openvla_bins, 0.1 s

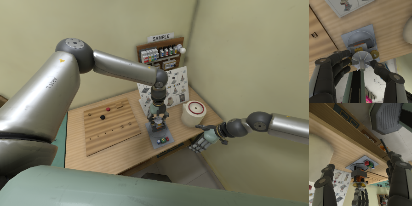R 244 202 638, -44 42 79, -36 72 -59, 126, tips 0 -76 145, 23 74 147, 0 74 147, -23 74 146. L 21 99 684, 1 67 74, 100 3 -3, 49, tips 0 34 145, 23 -33 146, 0 -33 146, -23 -33 146. Base. Head 7 51. Camera 1572, 0 -63 -78

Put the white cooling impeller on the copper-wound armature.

128 128 128 128 128 128 255 128 128 128 128 128 128 128 128 128 128 128 128 128 128 128 128 128 128 115 128 129 128 128 128 128 128 128 128 128 128 128 128 128 128 128 128
